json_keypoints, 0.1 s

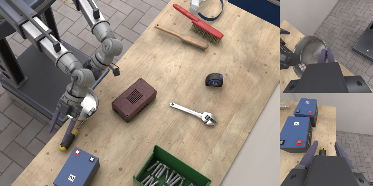R 607 -467 119, 2 -75 -66, -100 -3 0, 54. L 536 -265 99, -30 -59 -75, -66 70 -29, 6. Camera 1093 -711 1329, -25 41 -88, 83 56 3
{"right": {"points": [603.7, -376.7, 198.0, 643.9, -465.3, 118.5, 569.5, -467.9, 118.6]}, "left": {"points": [572.3, -194.0, 188.3, 527.4, -256.2, 95.1, 544.2, -274.0, 102.4]}}

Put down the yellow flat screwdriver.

{"right": {"points": [603.6, -376.9, 197.7, 643.8, -465.8, 118.5, 569.4, -468.3, 118.5]}, "left": {"points": [629.0, -212.4, 186.8, 587.6, -276.7, 93.8, 600.9, -290.5, 99.5]}}
